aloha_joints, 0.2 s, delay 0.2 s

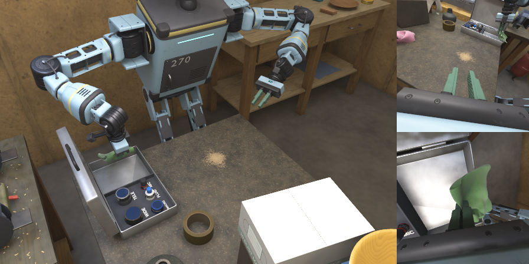R joints 112 84 -106 116 90 -86 121, 336 -446 79, -22 0 -98, -98 0 22, 3. L joints 106 70 -109 128 -54 12 -57, 419 141 155, 29 -86 -43, -95 -32 0, 22. Torso joints 438. Base. Camera 1238 -627 930, -66 39 -65, 51 86 0
[1.859, 1.230, -1.897, 2.227, -0.951, 0.218, -1.002, 0.20, 1.959, 1.472, -1.842, 2.021, 1.562, -1.504, 2.114, 0.02, 0.438, 0.000, 0.000, 0.000]

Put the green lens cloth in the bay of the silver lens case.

[1.854, 1.229, -1.895, 2.226, -0.948, 0.217, -1.005, 0.20, 1.995, 1.392, -1.930, 1.931, 1.569, -1.444, 2.097, 0.03, 0.438, 0.000, 0.000, 0.000]
